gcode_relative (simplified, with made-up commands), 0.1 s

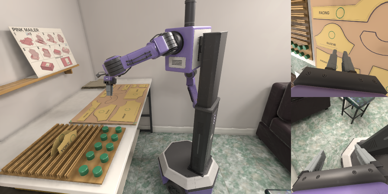R -79 -293 466, -65 14 -75, -1 98 19, 94. L 471 373 911, -17 36 -92, 40 -83 -40, 20. Base. Camera -329 927 1286, 58 -70 -41, -79 -62 -7

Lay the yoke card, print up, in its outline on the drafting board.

T2 G91 G1 X-9.3 Y21.4 Z0.8 A-0.6 B-0.7 C5.2 S19.8
